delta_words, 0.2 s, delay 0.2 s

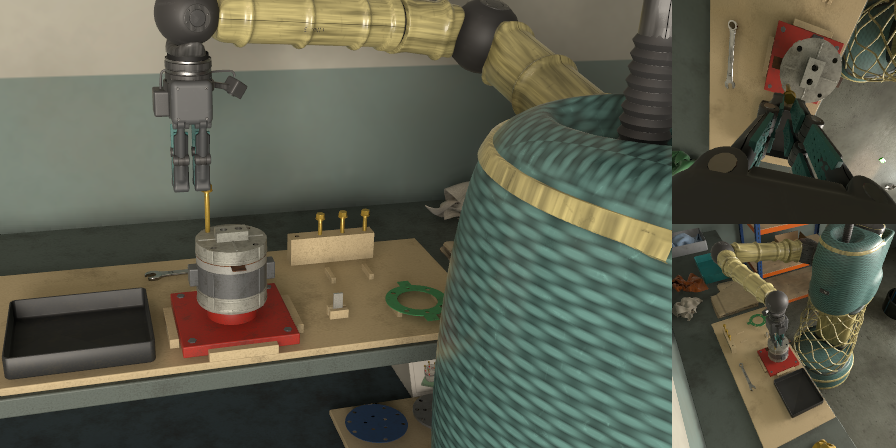R -196 397 1113, -1 100 0, 28 0 -96, 12. Base. Camera 642, 1 38 92, 100 -3 0

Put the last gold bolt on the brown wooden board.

R right 29 up 54 away 52 cw 13 close 5 B500500500
